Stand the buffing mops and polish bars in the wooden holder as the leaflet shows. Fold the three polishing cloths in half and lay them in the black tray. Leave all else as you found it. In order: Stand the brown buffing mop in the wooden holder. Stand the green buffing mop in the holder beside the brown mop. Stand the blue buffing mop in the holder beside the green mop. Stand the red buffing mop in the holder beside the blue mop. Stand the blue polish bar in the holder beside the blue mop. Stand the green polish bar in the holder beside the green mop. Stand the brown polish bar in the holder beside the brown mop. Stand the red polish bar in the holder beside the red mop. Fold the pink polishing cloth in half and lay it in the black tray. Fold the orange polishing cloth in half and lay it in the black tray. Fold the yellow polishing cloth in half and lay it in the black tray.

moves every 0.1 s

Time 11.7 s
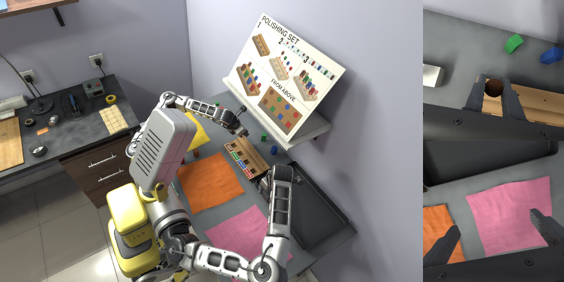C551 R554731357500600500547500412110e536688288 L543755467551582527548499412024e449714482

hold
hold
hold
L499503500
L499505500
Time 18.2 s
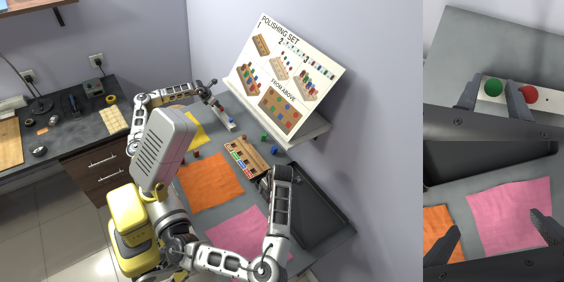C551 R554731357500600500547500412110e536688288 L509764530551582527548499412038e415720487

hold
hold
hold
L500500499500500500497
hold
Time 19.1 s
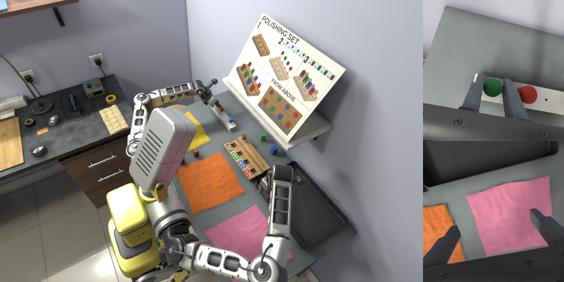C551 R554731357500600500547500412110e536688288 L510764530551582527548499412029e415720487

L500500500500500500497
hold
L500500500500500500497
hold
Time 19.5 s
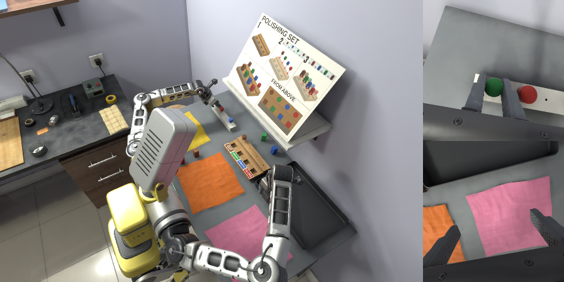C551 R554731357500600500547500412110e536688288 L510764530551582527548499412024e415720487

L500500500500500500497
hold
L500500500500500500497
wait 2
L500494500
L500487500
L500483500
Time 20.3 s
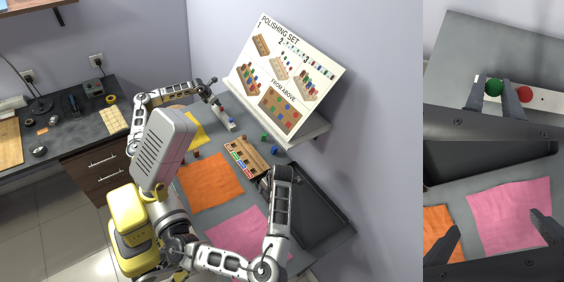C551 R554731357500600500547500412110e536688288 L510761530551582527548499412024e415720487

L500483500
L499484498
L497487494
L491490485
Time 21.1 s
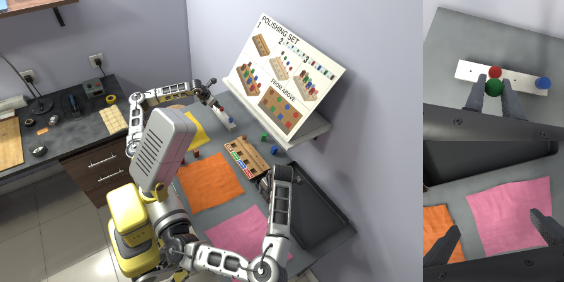C551 R554731357500600500547500412110e536688288 L509752515551582527548500412024e411718486

L518500465
L519501465
L520501464
L521500463e520493501
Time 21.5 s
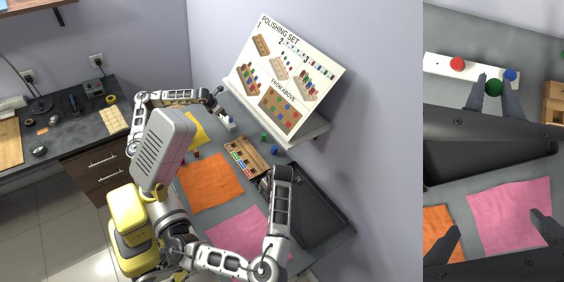C551 R554731357500600500547500412110e536688288 L518752499551582527548499412024e417717487

L521500463
L520500463
L520501463
L520500463
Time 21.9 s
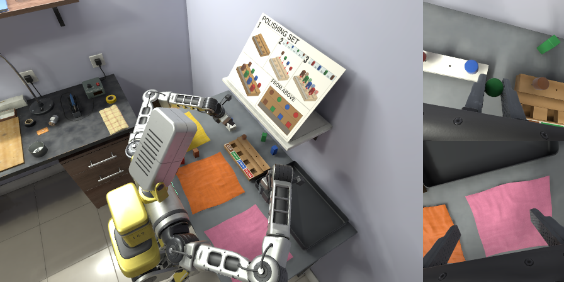C551 R554731357500600500547500412110e536688288 L527752483551582527548499412024e428715487

L520500464
L520500465
L519500466
L518500467e530494491
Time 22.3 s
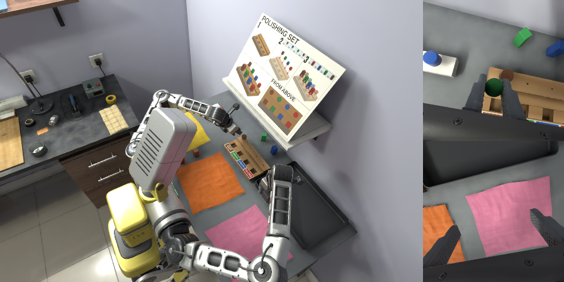C551 R554731357500600500547500412110e536688288 L535752467551582527548500412024e441713484

L518500469e528492490
L519500470
L520501473
L522502482
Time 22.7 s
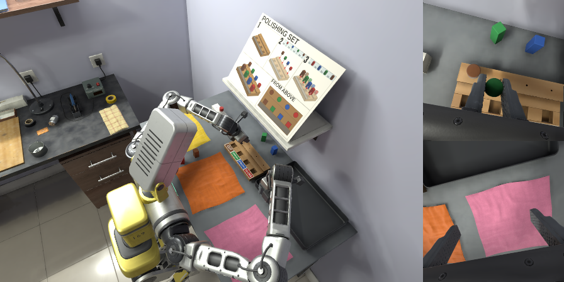C551 R554731357500600500547500412110e536688288 L543753455551582527548500412024e453711479

L523504491
L518509497
L512511501
L506507502
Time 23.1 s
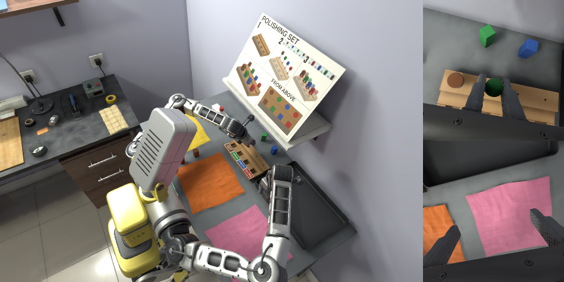C551 R554731357500600500547500412110e536688288 L550756454550582527548499412024e460712476

hold
hold
hold
hold
L499502500501500498500
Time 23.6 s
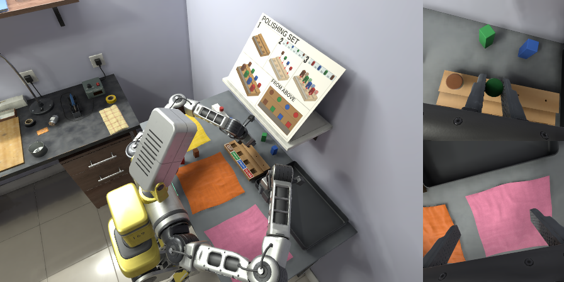C551 R554731357500600500547500412110e536688288 L551756454551582527548499412024e461713476

L498503500502500497500
L498503499501500498500
L500503500
L500504500
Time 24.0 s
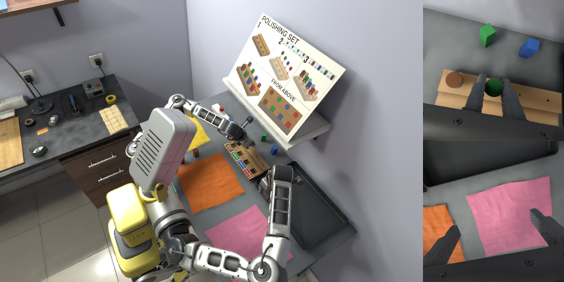C551 R554731357500600500547500412110e536688288 L550758454553580528548499412024e460714477

L500505500
L500506500
L500507500
L500508500
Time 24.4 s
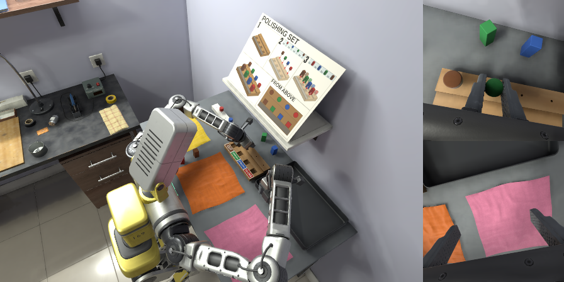C551 R554731357500600500547500412110e536688288 L550761454553580528548499412024e460715477

L500508500
L500507500
L500505500
L500503500
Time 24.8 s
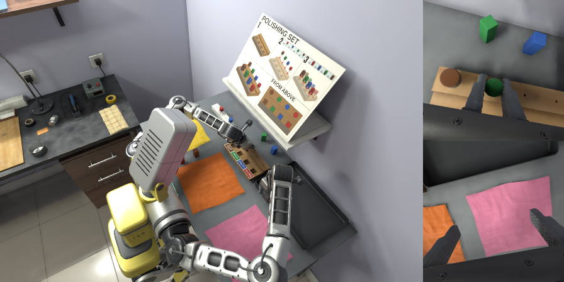C551 R554731357500600500547500412110e536688288 L550763454553580528548499412024e460716477

hold
hold
L500500500500500500514
hold
hold
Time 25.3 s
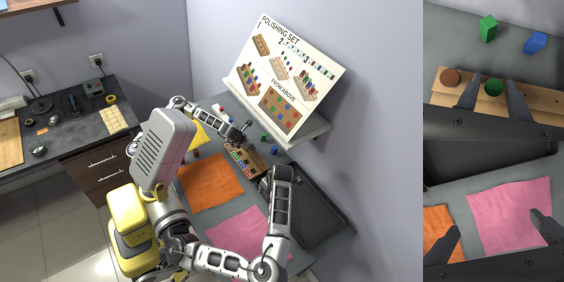C551 R554731357500600500547500412110e536688288 L550763454553580528548499412038e460716477

hold
L498497499
L495493497
L492488496
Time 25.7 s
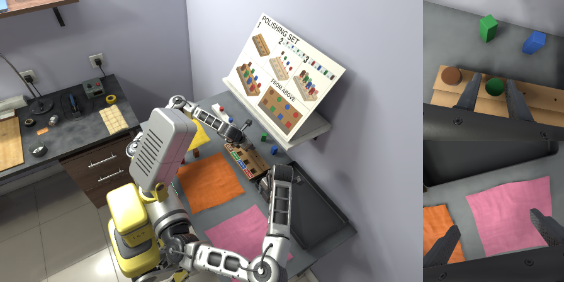C551 R554731357500600500547500412110e536688288 L549762453553580528548499412038e459716477

L490485495
L490485495
L491487495
L494490497
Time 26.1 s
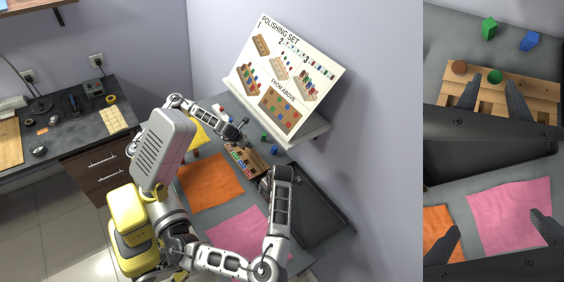C551 R554731357500600500547500412110e536688288 L545756451553580528548499412038e457713478

hold
hold
L500500500
hold
hold
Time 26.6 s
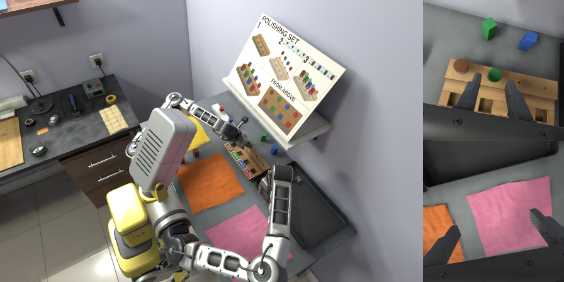C551 R554731357500600500547500412110e536688288 L544755451553580528548499412038e457712478

L494499508
L487498516
L484498523
L483498526
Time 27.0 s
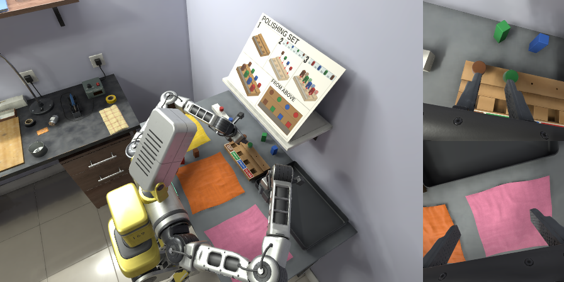C551 R554731357500600500547500412110e536688288 L540754457553580528548499412038e450713481

L482498529
L481498532
L480499534
L480500536
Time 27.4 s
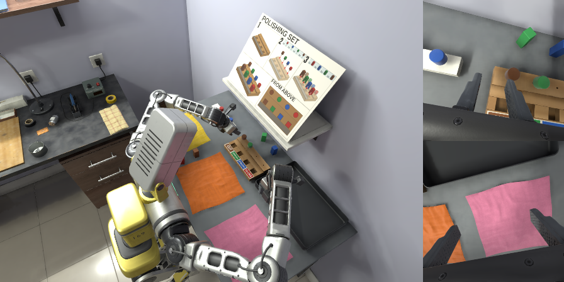C551 R554731357500600500547500412110e536688288 L530753473553580528548499412038e437714485

L481501538500500502500
L483502540499500502500
L486504541499500502500e477502502
L489507540e483502501
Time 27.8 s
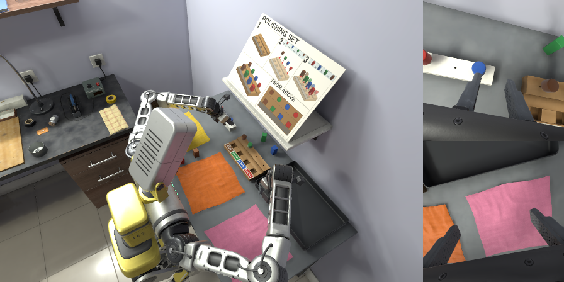C551 R554731357500600500547500412110e536688288 L523755490551581527548499412038e425716487

L497510527500499501500e495501500
L505514512e504503500
L509514505500500500500
L509514504
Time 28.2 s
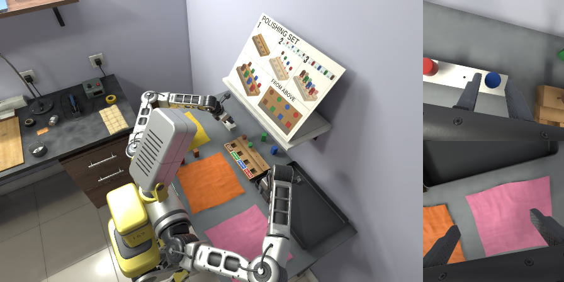C551 R554731357500600500547500412110e536688288 L525760496551582527548499412038e425717487

L508513504
L507510503
L503506502
L501502500
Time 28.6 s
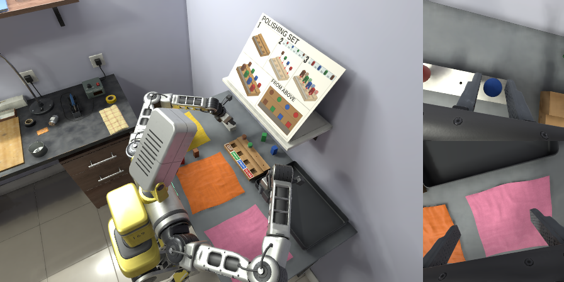C551 R554731357500600500547500412110e536688288 L528764497551582527548500412038e428719487

hold
hold
L500500500500500500497
hold
L500500500500500500497
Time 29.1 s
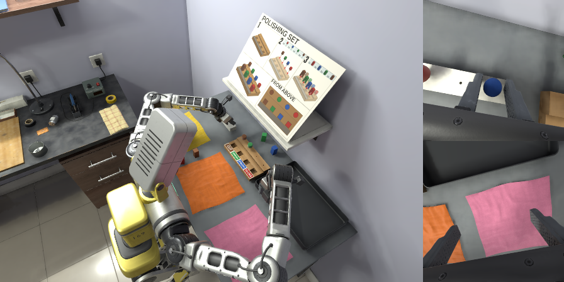C551 R554731357500600500547500412110e536688288 L528764497551582527548500412035e428719487

hold
L500500500500500500497
hold
L500500500500500500497
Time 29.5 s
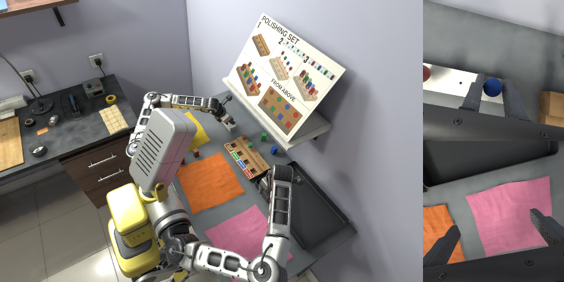C551 R554731357500600500547500412110e536688288 L528764497551582527548500412029e428719487

hold
L500500500500500500497
hold
L500500500500500500497
hold
L500500500500500500497
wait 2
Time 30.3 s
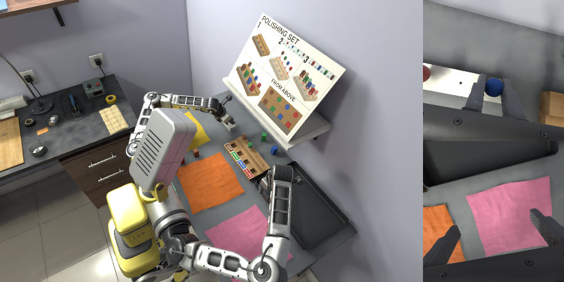C551 R554731357500600500547500412110e536688288 L528764497551582527548500412024e428719487

L500493500
L500487500
L500483500
L500483500
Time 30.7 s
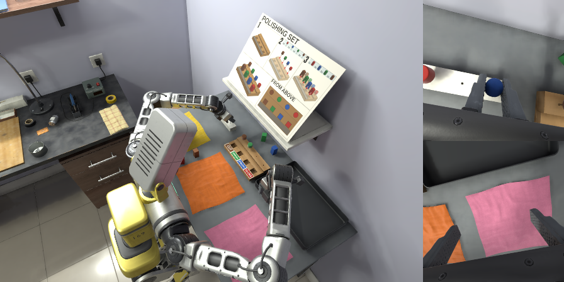C551 R554731357500600500547500412110e536688288 L528759497551582527548500412024e428717487

L499485499
L497488496
L492490486
L488491476
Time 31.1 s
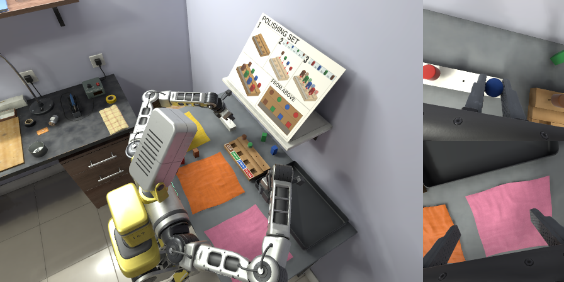C551 R554731357500600500547500412110e536688288 L526754494551582527548500412024e427716487

L496493470
L508498468
L515501467
L517501467
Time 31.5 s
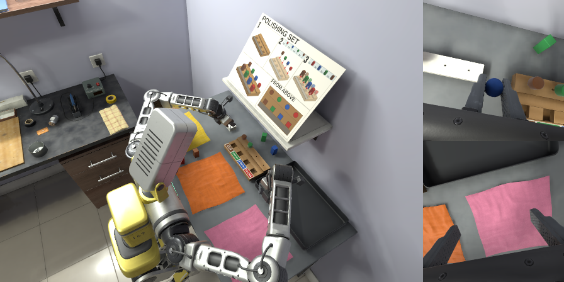C551 R554731357500600500547500412110e536688288 L528752481551582528548500412024e431714486

L518500467e527493495
L519500467e529492493
L519500466
L519500466
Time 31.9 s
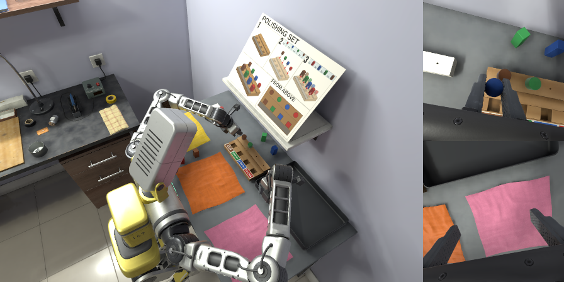C551 R554731357500600500547500412110e536688288 L535752468551582528548500412024e443712483

L519500467
L518500467
L517500468
L517500470
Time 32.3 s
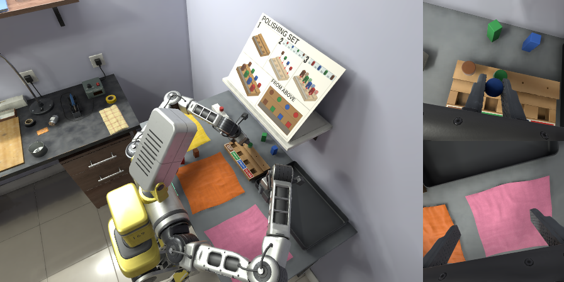C551 R554731357500600500547500412110e536688288 L543752452551582528548500412024e457710478

L518501472
L520501475
L522502483
L523504492
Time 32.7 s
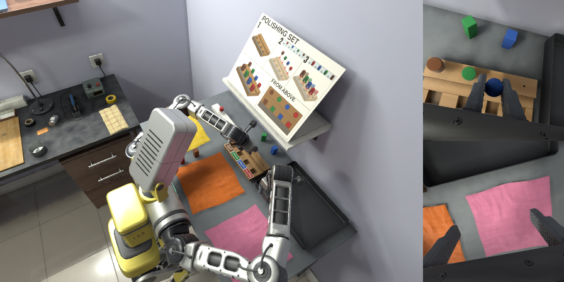C551 R554731357500600500547500412110e536688288 L552753441551582528548500412024e468710471

L518509498
L510511501
L504507501
hold
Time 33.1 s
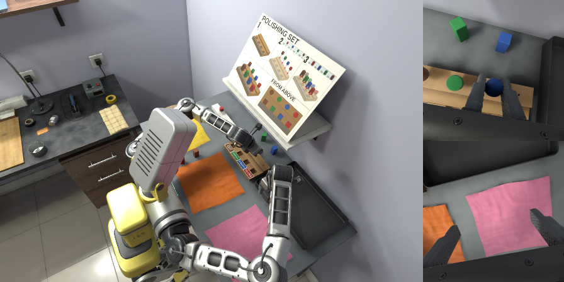C551 R554731357500600500547500412110e536688288 L557756441551582527548500412024e471712468

L500500500
hold
hold
L499502500500500499500
L499503500501500498500
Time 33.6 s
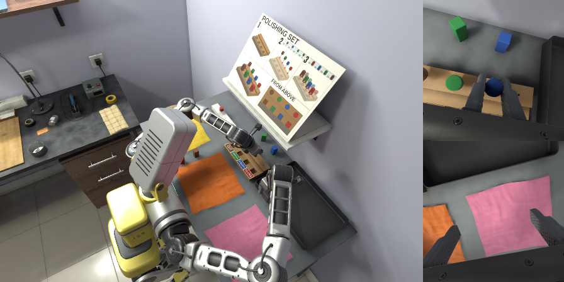C551 R554731357500600500547500412110e536688288 L557757441552581528548499412024e471712468

L499503500
L500503500
L500504500
L500505500
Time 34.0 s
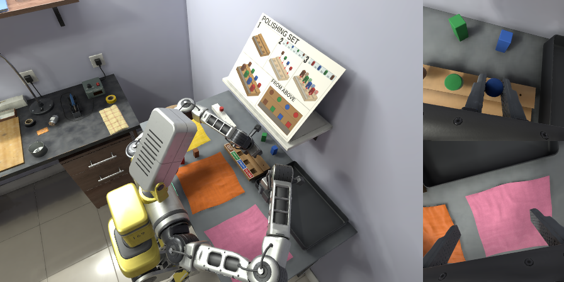C551 R554731357500600500547500412110e536688288 L557759441552581528548500412024e471713469

L500506500
L500507500
L500508500
L500508500
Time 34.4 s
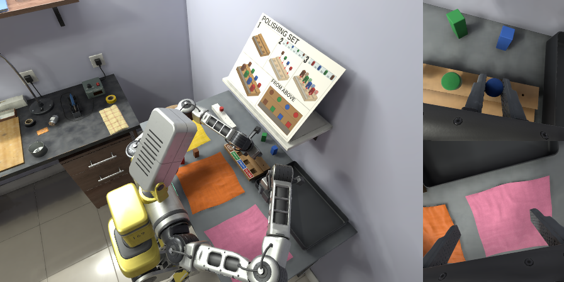C551 R554731357500600500547500412110e536688288 L557762441552581528548500412024e471714469

L500507500
L500505500
L500503500
hold
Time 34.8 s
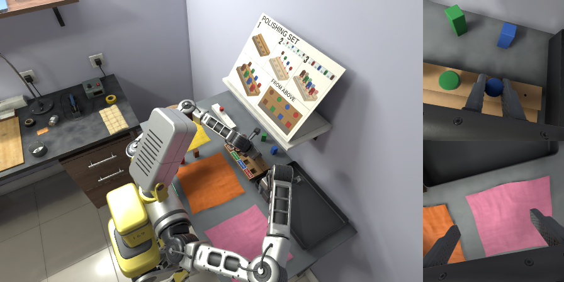C551 R554731357500600500547500412110e536688288 L557764441552581528548500412024e471715469

hold
L500500500500500500514
hold
hold
L500500500
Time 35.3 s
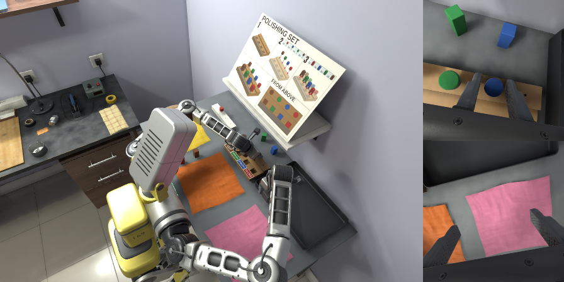C551 R554731357500600500547500412110e536688288 L557764441552581528548500412038e471715469

L498497499
L495493497
L492488496
L490485495
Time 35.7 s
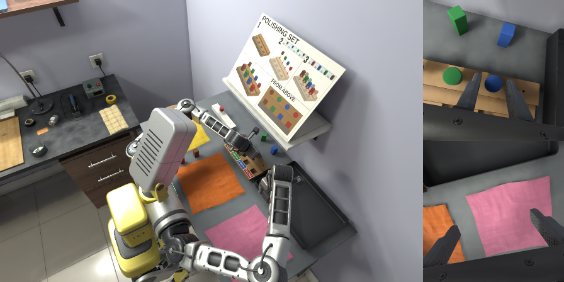C551 R554731357500600500547500412110e536688288 L555761440552580528548500412038e470714469

L490485495
L492486495
L494490497
hold
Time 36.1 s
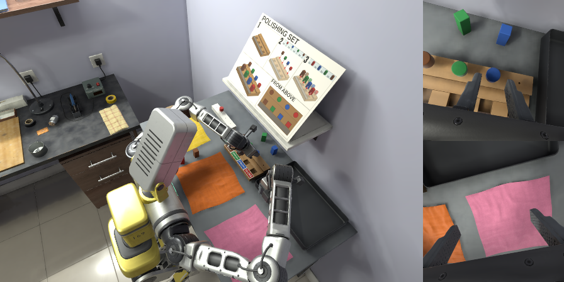C551 R554731357500600500547500412110e536688288 L551755438552580528548500412038e469711470

L500499500
hold
hold
L495500508
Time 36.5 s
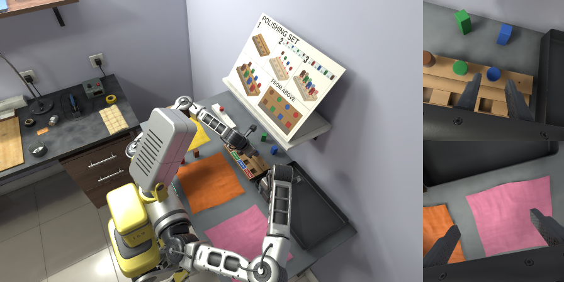C551 R554731357500600500547500412110e536688288 L551755438552581528548500412038e469711470

L489499516
L486499521
L485499523
L483499526
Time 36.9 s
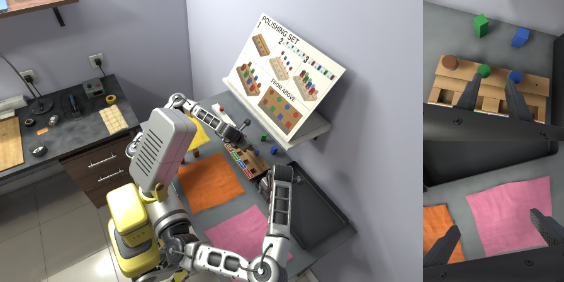C551 R554731357500600500547500412110e536688288 L545754448552580528548499412038e461711476

L482498528
L482499530
L481499531e469500513
L480499533
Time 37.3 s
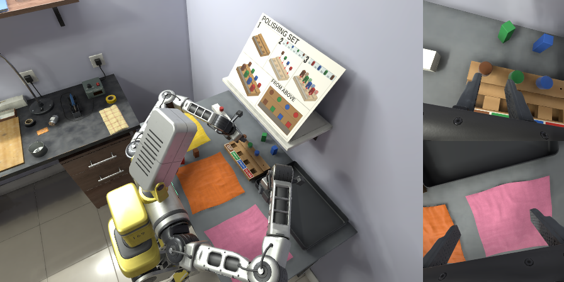C551 R554731357500600500547500412110e536688288 L537754461553580528548499412038e448712482

L480499534
L480500536
L480500536
L479500538
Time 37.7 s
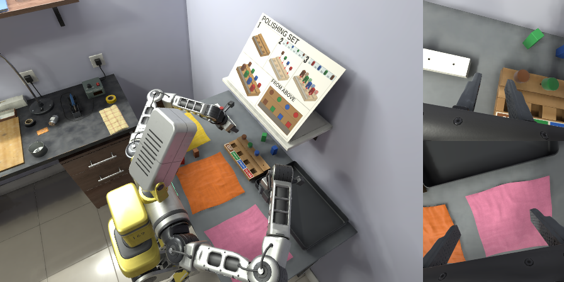C551 R554731357500600500547500412110e536688288 L528753477552580528548499412038e434714486

L479500540
L478501540
L479501541500500501500
L480500540499500501500
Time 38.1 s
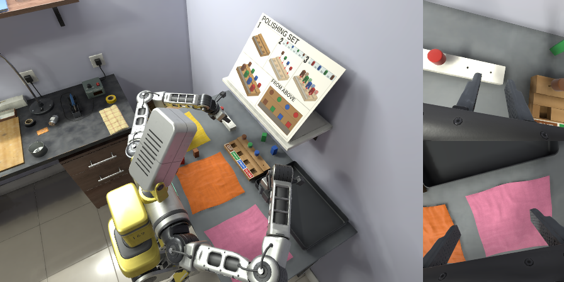C551 R554731357500600500547500412110e536688288 L520754492552581528548500412038e420717487

L481500539
L484501535500500501500
L486501533
L489503532e493499499
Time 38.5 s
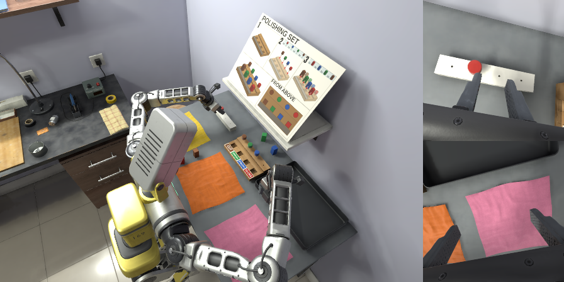C551 R554731357500600500547500412110e536688288 L512754510551582527548499412038e413718487

L492506530500499500500
L499510520
L505513509
L509514505
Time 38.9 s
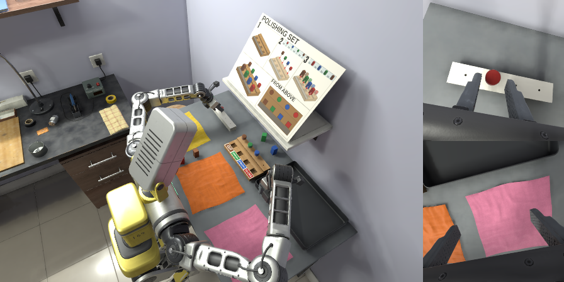C551 R554731357500600500547500412110e536688288 L512759517551582527548499412038e414719487

L510514505
L508514504
L506511503
L503506502
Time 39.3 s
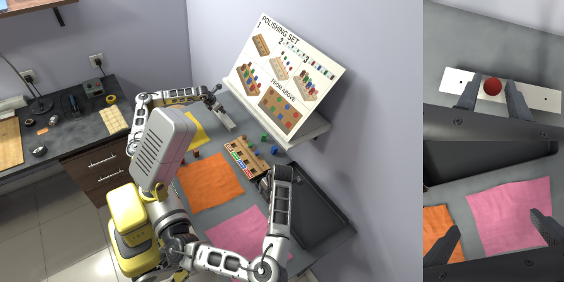C551 R554731357500600500547500412110e536688288 L515764519551582527548500412038e417720487

hold
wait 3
L500500500500500500497
hold
L500500500500500500497
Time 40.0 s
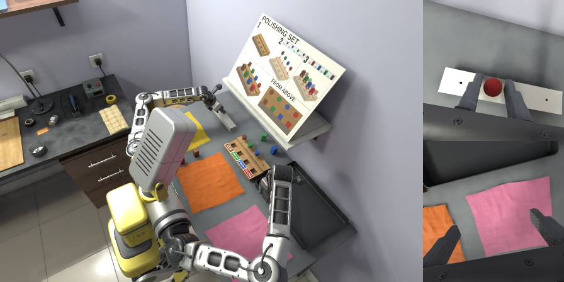C551 R554731357500600500547500412110e536688288 L515764519551582527548500412035e417720487

hold
L500500500500500500497
hold
L500500500500500500497
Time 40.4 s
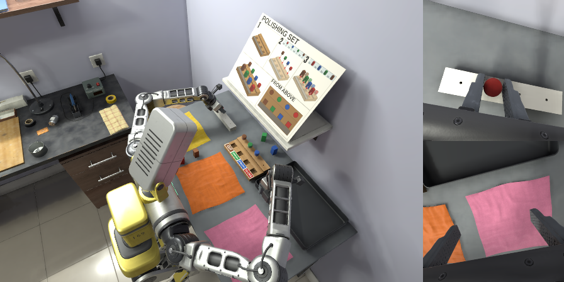C551 R554731357500600500547500412110e536688288 L515764519551582527548500412029e417720487

hold
L500500500500500500497
hold
L500500500500500500497
hold
L500500500500500500497
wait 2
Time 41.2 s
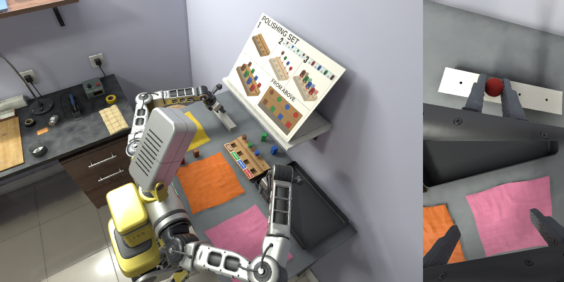C551 R554731357500600500547500412110e536688288 L515764519551582527548500412024e417720487

L500493500
L500487500
L501483500
L501483499
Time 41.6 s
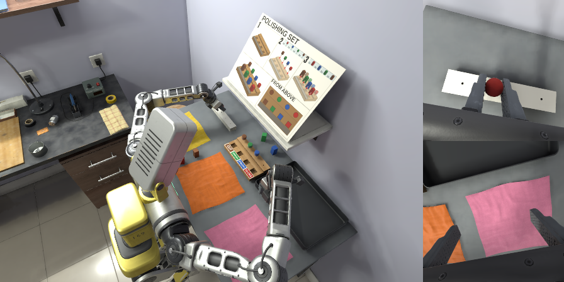C551 R554731357500600500547500412110e536688288 L516759519551582527548500412024e418719487

L501484497
L502487492
L507491481
L511493471
